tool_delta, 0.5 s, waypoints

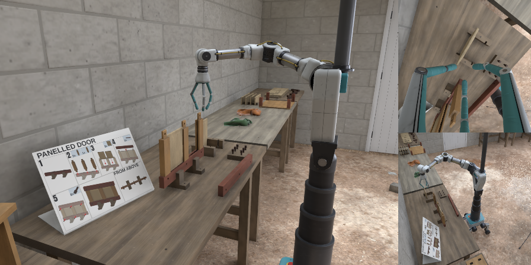R 17 346 1693, -1 100 -2, 92 0 -39, 47, tips 0 -30 200, 26 15 199, -26 15 199. Base. Camera 1439, 0 28 96, 100 0 0

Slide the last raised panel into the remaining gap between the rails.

R552483554500502501501t500499500i500501500m500500500 B500500500
